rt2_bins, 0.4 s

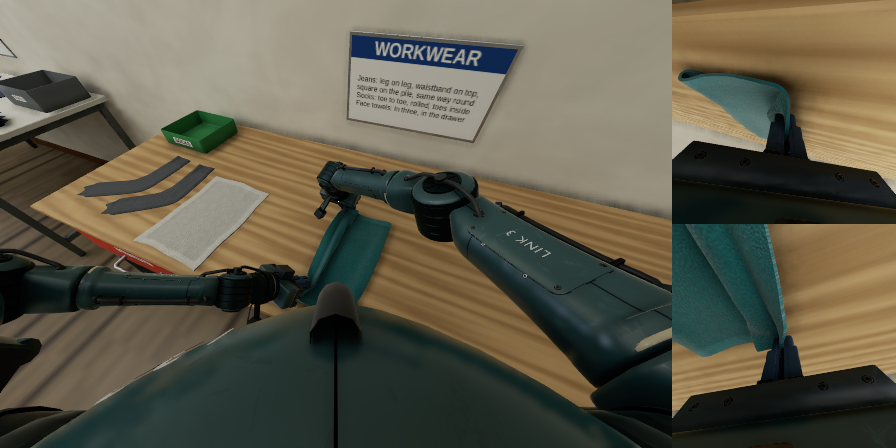R 637 -32 866, 38 -20 -90, 45 89 -1, 3. L 374 84 852, 44 -52 -73, 66 74 -12, 3. Base. Head 0 50. Camera 106 0 1408, 64 0 -77, 0 -100 0

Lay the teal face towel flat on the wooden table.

0 128 128 128 128 128 128 255 128 128 128 128 128 128 252 134 145 128 128 128
